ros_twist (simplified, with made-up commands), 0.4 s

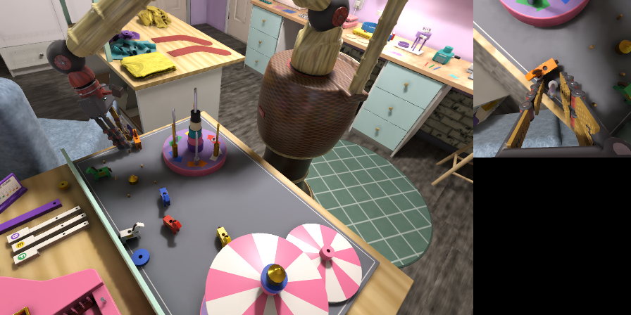R 740 90 42, -33 11 -94, 34 94 0, 29. Camera 638 780 618, -29 -66 -70, -95 29 12

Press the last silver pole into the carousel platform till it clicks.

twist: {linear: {x: 0.000, y: 0.000, z: -0.004}, angular: {x: 0.00, y: 0.00, z: 0.00}}
gripper: {position: 0.000}
